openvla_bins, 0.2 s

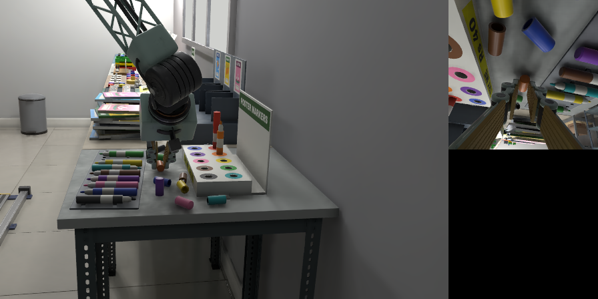R -166 27 1188, -20 49 85, -97 2 -24, 18. Base. Camera 388, 4 -96 -27

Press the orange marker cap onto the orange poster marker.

132 112 125 116 120 114 0 128 128 128
